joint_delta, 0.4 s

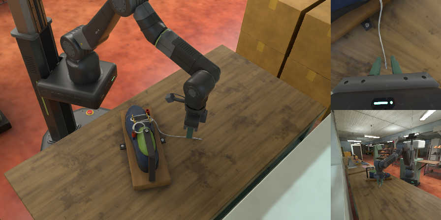R joints 21 50 57 0 74 156, 617 -285 33, -3 0 -100, -6 100 1, 26. Torso joints 378. Camera 699 -1028 946, -16 66 -74, 96 27 3

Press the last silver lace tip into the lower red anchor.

R499515493504481497492
